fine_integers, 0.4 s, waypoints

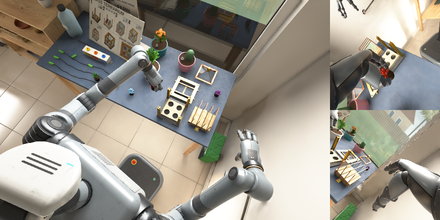R 513 -330 1160, 31 6 -95, 85 43 30, 96, tips 17 -13 122, 29 106 123, 6 107 125, -18 107 121. L 557 193 1018, 9 6 -99, 9 99 7, 25, tips 17 -25 123, 25 -67 125, 6 -67 125, -13 -40 58. Base. Camera 209 -131 1924, 28 19 -94, 62 -79 3
51270,-32994,116029,15254,24510,3139,9600,1691,-1280,12191,2907,10606,12346,560,10707,12459,-1798,10685,12106,55735,19272,101767,1459,30514,1050,2486,1652,-2539,12329,2533,-6697,12468,560,-6652,12451,-1328,-4020,5827,0,0,0

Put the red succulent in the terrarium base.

51248,-32985,116040,15251,24506,3144,9600,1682,-1267,12195,2905,10593,12350,560,10697,12462,-1797,10676,12109,52997,9989,104810,2803,30387,1023,986,1784,-4005,11967,2438,-5844,12258,560,-5956,12200,-1325,-4070,5773,-3,0,2
